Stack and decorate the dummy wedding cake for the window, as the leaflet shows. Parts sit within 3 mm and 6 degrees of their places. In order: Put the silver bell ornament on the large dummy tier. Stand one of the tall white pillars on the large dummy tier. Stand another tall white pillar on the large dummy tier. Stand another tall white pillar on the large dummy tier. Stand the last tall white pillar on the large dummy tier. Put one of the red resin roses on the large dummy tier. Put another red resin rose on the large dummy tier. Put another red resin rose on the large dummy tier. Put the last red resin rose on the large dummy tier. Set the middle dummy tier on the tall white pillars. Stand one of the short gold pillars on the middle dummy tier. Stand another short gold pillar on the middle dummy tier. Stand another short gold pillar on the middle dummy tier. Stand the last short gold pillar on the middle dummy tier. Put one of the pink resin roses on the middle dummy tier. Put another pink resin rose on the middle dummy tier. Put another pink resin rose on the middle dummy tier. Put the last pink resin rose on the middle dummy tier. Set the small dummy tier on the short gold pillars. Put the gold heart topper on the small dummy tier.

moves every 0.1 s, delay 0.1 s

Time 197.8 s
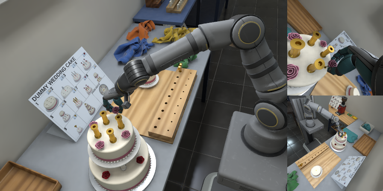C545 R458651382499600501408499538024t513521605i520557605m505558605e559586386

R500507501
R500512501
R500516501
R501518501e496501498
R501516501
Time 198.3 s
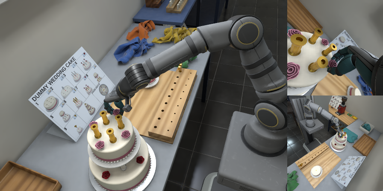C545 R458655382499600501408499538024t513521605i520557605m505558605e558586386

R500511500
hold
hold
hold
Rt500511498i500495499m500495499
Rt500504500i500498500m500498500
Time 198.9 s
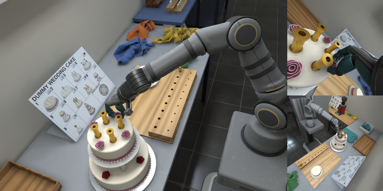C545 R458659382499600501408499538024t513521605i520557605m505558605e557586385

R500499501t500499500i500501500m500501500
Rt500499500m500501500
Rt500498500i500502500m500502500
R500497501t500498500i500503500m500502500
R500487501500499500500t500494500i500506500m500505500
R500474501
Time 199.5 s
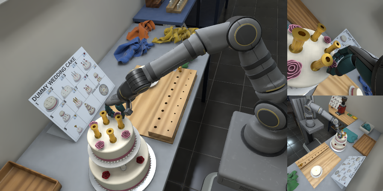C545 R458658382499600501408499538030t513518605i520560605m505561606e557586386

R501464500i500504500
R501460501
R501465500
R500473500t500500499
R500483500
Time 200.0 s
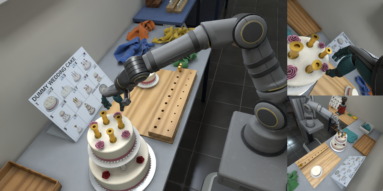C545 R458646382499600501407499538039t513513605i520565605m505565606e560584385

hold
hold
hold
hold
hold
R497500506500502502500
